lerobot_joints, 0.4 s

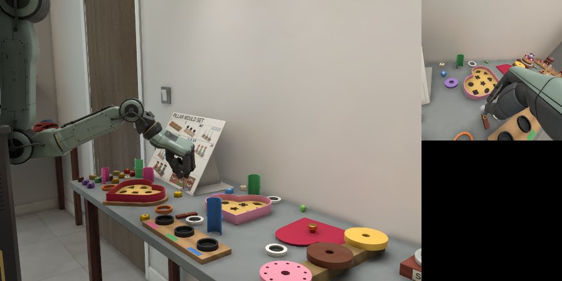R joints 48 -12 125 -2 -71 26, 387 -303 938, 26 6 -96, 35 -93 4, 0, tips 19 45 148, 22 65 150, 8 52 86, -13 49 76. Torso joints 745. Base. Camera -575 -1049 1262, 82 55 -17, 55 -83 -1
{"j1.pos": 47.9, "j2.pos": -12.3, "j3.pos": 125.0, "j4.pos": -2.2, "j5.pos": -71.0, "j6.pos": 26.2, "grip.pos": 0, "thumb_x.pos": 19.3, "thumb_y.pos": 44.5, "thumb_z.pos": 148.2, "index_x.pos": 22.1, "index_y.pos": 64.6, "index_z.pos": 150.3, "middle_x.pos": 8.0, "middle_y.pos": 52.2, "middle_z.pos": 85.7, "ring_x.pos": -13.4, "ring_y.pos": 48.8, "ring_z.pos": 75.8, "t1.pos": 744.8, "forward.pos": 0.0, "left.pos": 0.0, "turn_left.pos": 0.0}

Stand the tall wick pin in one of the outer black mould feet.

{"j1.pos": 65.4, "j2.pos": -19.0, "j3.pos": 125.8, "j4.pos": 11.5, "j5.pos": -66.6, "j6.pos": 6.4, "grip.pos": 0, "thumb_x.pos": 19.5, "thumb_y.pos": 46.6, "thumb_z.pos": 147.7, "index_x.pos": 22.0, "index_y.pos": 63.1, "index_z.pos": 150.4, "middle_x.pos": 8.0, "middle_y.pos": 52.2, "middle_z.pos": 85.8, "ring_x.pos": -13.4, "ring_y.pos": 48.7, "ring_z.pos": 76.0, "t1.pos": 744.8, "forward.pos": 0.0, "left.pos": 0.0, "turn_left.pos": 0.0}
